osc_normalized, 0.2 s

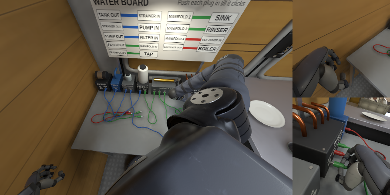R 232 -616 35, 17 -42 -89, -76 -63 15, 3, tips 18 34 106, 18 58 108, 6 45 63, -10 43 56, -22 42 51. L 369 242 152, 18 -46 -87, -93 -36 0, 14, tips 17 -27 106, 17 -67 108, 7 -43 75, -10 -40 66, -22 -39 59. Base. Head -43 54. Camera 103 -50 704, 43 -40 -81, -68 -73 0

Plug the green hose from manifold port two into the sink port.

[0.003, -0.005, 0.000, -0.024, -0.016, 0.014, 1.00, 0.000, 0.000, 0.000, 0.000, 0.000, 0.000, 0.000, 0.000, 0.000, 0.000, 0.000, 0.000, 0.000, 0.000, 0.000, 0.000, 0.000, 0.000, 0.000, 0.000, 0.000, 0.71, 0.000, 0.000, 0.000, 0.000, 0.000, 0.000, 0.000, 0.000, 0.000, 0.000, 0.000, 0.000, 0.000, 0.000, 0.000, 0.000, 0.000, 0.000, 0.000, 0.000]
